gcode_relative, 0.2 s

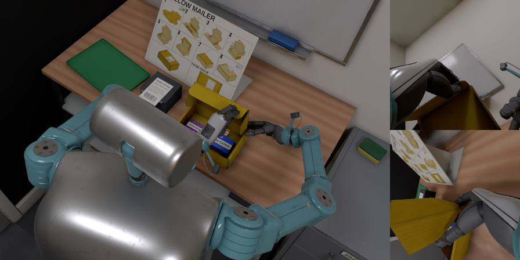R 558 -167 851, -39 92 -5, 71 26 -66, 96, tips 15 -12 123, 21 105 124, 4 107 125. L 515 -122 978, 89 -38 -25, -26 5 -97, 0, tips 16 -41 123, 21 -53 126, 8 -53 125. Base. Camera -240 -212 1991, 53 15 -83, 34 -94 4

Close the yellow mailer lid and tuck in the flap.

T2 G91 G1 X-7.6 Y1.6 Z-7.8 A-0.3 B-2.4 C-0.1 S0.0
